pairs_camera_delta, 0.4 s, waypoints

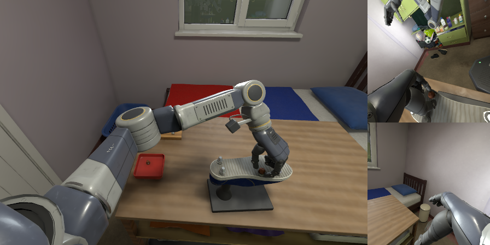R 565 216 150, 15 23 96, 87 -49 -2, 96, tips 15 -12 123, 21 106 124, 4 106 125, -13 107 122, -28 104 102. L 240 142 524, 0 78 63, -69 -45 56, 14, tips 15 -26 125, 15 -67 126, 6 -43 74, -10 -40 66, -21 -39 60. Base. Head 22 39. Camera 636, 0 -77 -63

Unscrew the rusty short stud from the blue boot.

R: position x=+0 y=+0 z=+0 | L: position x=-1 y=-1 z=+0 rotation rx=+0.2 ry=+3.2 rz=+2.3 grip=-5 thumb thumb_x=+0 thumb_y=-4 thumb_z=+0 index index_x=+0 index_y=+5 index_z=+0 middle middle_x=+0 middle_y=+0 middle_z=+0 ring ring_x=+0 ring_y=+0 ring_z=-2 little little_x=+1 little_y=+0 little_z=-1 | base forward=+0 left=+0 turn_left=+0.0
